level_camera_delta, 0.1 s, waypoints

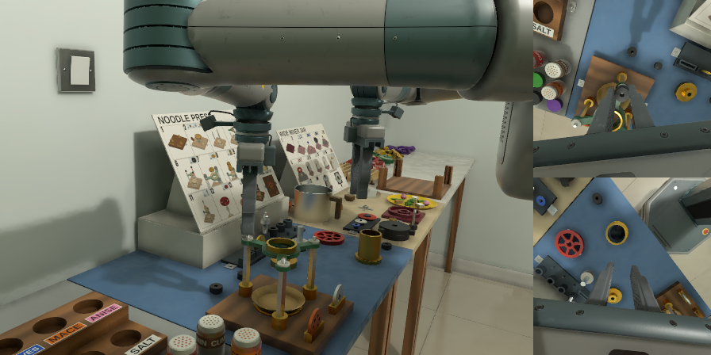R 237 258 1036, 1 100 0, 18 0 -98, 32. L -21 282 815, 0 100 0, 0 0 100, 25. Base. Camera 449, 1 22 98, 100 -5 0

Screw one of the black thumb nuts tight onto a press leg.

R500500500 L500509501499501500475 B499500500
